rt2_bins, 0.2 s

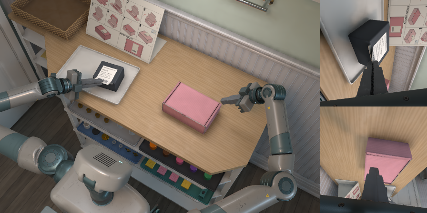R 709 -135 1013, 0 64 -77, -100 1 0, 0. L 513 420 959, 79 -33 -51, 57 13 81, 2. Base. Camera -110 -291 2224, 45 27 -85, 54 -84 2

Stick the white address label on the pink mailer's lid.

0 128 128 128 128 128 128 255 129 128 136 128 128 128 255 128 128 128
